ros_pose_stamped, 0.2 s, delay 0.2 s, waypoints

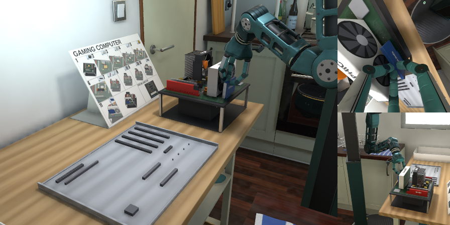R 219 -229 169, 21 -14 -97, 9 99 -12, 2, tips 0 -6 149, 13 8 150, -5 3 150. Base. Camera 434 757 488, -1 -91 -41, -100 1 0
pose: {position: {x: 0.2191, y: -0.2289, z: 0.1694}, orientation: {x: 0.037, y: 0.992, z: -0.065, w: 0.107}}
gripper: {position: 0.0018}
thumb: {thumb_x: 0.0000, thumb_y: -0.0064, thumb_z: 0.1491}
index: {index_x: 0.0130, index_y: 0.0075, index_z: 0.1498}
middle: {middle_x: -0.0053, middle_y: 0.0031, middle_z: 0.1496}
base: {forward: 0.0000, left: 0.0000, turn_left: 0.000}

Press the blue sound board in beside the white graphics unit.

pose: {position: {x: 0.2192, y: -0.2280, z: 0.1725}, orientation: {x: 0.038, y: 0.992, z: -0.060, w: 0.104}}
gripper: {position: 0.0331}
thumb: {thumb_x: 0.0000, thumb_y: 0.0181, thumb_z: 0.1313}
index: {index_x: -0.0240, index_y: -0.0140, index_z: 0.1190}
middle: {middle_x: 0.0259, middle_y: -0.0155, middle_z: 0.1181}
base: {forward: 0.0012, left: 0.0000, turn_left: 0.000}
